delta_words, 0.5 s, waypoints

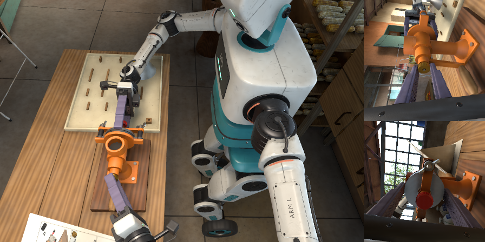R -147 676 441, 0 0 -100, 0 100 0, 88. L -147 675 286, -49 13 86, 27 96 1, 27. Base. Camera 835, 5 80 60, 100 -6 0

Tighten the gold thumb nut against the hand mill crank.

R down 1 tipaway 0 close 10 L left 1 tipnear 1 tipleft 38 close 27
